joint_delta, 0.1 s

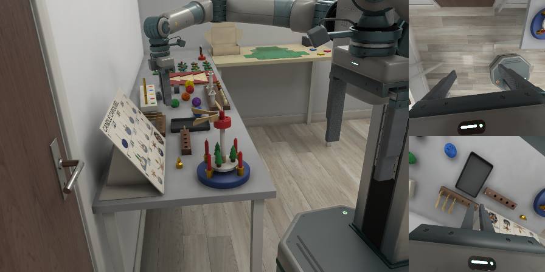R joints 97 45 -100 90 -83 86 32, 648 -302 131, -5 1 -100, -21 98 2, 15. L joints 107 80 -86 125 105 -106 47, 414 441 260, 0 0 -100, 0 -100 0, 128. Torso joints 582. Base. Camera 766 892 541, -18 -89 -42, -97 22 -4

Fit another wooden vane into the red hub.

R479518488437491482534500 L500500500500499500500500 B500500500
